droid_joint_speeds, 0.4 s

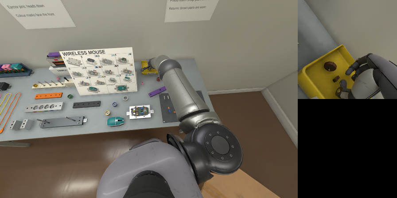R joints 87 7 -3 41 48 -1 -45, 695 -234 18, 14 -2 -99, 98 -14 14, 6, tips 15 26 91, 15 53 91, 5 36 62, -8 34 55. Torso joints 818. Base. Head -20 64. Camera 111 -23 685, 42 -15 -90, -34 -94 0

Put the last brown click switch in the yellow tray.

[0.43, 0.69, 0.96, 0.97, -0.91, 0.44, -0.49, 0.93, 0.000, 0.000, 0.000, 0.000, 0.000, 0.000, 0.000, 0.000, 0.000, 0.000, 0.000, 0.000, 0.000, 0.000, 0.000, 0.000, 0.00, 0.00]
